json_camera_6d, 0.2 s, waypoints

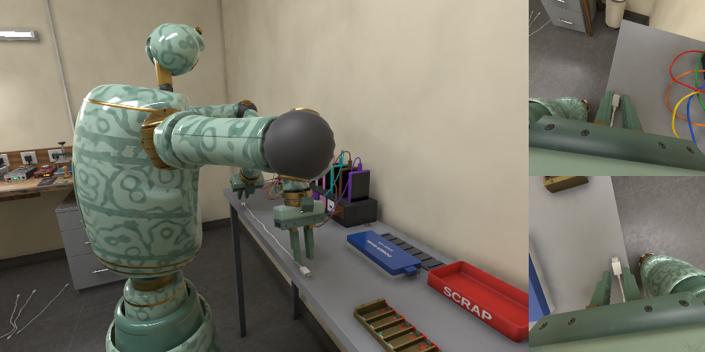R 91 184 686, 11 99 6, -93 13 -34, 21. L -80 73 1117, -21 57 79, 93 -12 34, 17. Base. Camera 406, -4 -96 -26
{"right": {"position": [0.091, 0.184, 0.686], "rotation": [0.344, 0.021, -0.939, -0.932, 0.125, -0.339], "gripper": 0.021}, "left": {"position": [-0.080, 0.073, 1.117], "rotation": [-0.291, -0.812, 0.506, 0.933, -0.125, 0.337], "gripper": 0.017}, "base": [0.000, 0.000, 0.000]}

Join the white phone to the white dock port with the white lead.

{"right": {"position": [0.093, 0.205, 0.690], "rotation": [0.344, 0.022, -0.939, -0.932, 0.125, -0.339], "gripper": 0.021}, "left": {"position": [-0.078, 0.091, 1.126], "rotation": [-0.280, -0.811, 0.514, 0.939, -0.119, 0.323], "gripper": 0.017}, "base": [0.000, 0.001, 0.000]}
